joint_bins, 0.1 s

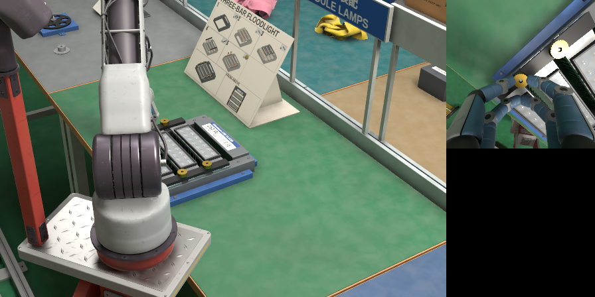R joints -29 49 97 0 34 105, 753 284 74, 0 0 -100, 24 -97 0, 16, tips 18 -15 146, 18 17 146, -18 5 141, -18 -5 142. Torso joints 488. Base. Camera -666 -590 1128, 76 33 -56, 40 -92 0

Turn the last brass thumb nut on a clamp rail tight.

128 128 128 128 128 133 3 128 128 128 128 128 128 128 128 128 128 128 128 128 128 128 128
